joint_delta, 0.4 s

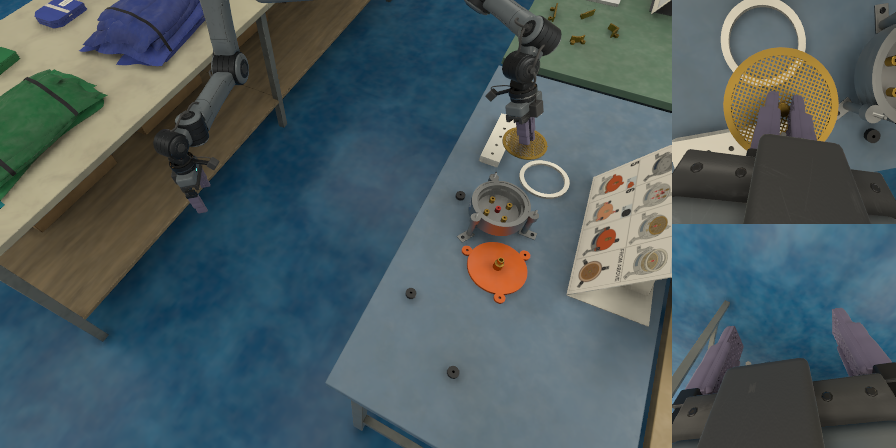R joints 9 -3 14 92 18 -97 53, 483 -325 30, 8 10 -99, -99 -9 -9, 94. L joints -9 55 22 94 -75 -47 111, 417 621 144, 32 28 -90, 65 -76 -1, 13. Torso joints 545. Base. Camera 1257 115 1041, -54 -3 -84, 2 100 -5

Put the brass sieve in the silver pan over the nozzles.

R500499501499500501499500 L740565221442520555533488
